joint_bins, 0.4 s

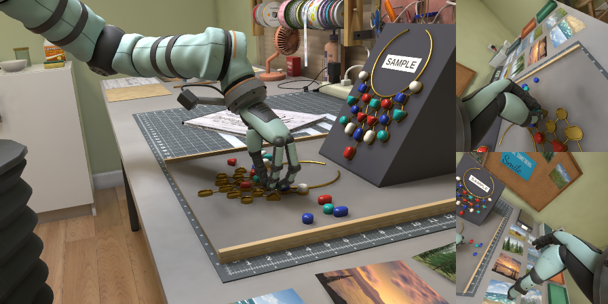R joints 124 34 -89 104 -129 94 -109, 464 56 325, 0 0 -100, 100 0 0, 81, tips 13 -10 103, 18 89 104, 3 90 105. L joints 25 54 -29 109 72 -65 18, 470 233 39, 0 0 -100, -78 63 0, 6, tips 13 -27 104, 17 -42 105, 4 -51 106. Torso joints 231. Camera 485 -395 286, -11 95 -30, 99 10 -7

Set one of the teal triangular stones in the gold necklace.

127 128 128 128 128 128 128 255 128 128 128 128 128 128 128 128 128 121 116 131 131 100 121 159 0 128 128 128 128 128 128 128 128 128 129
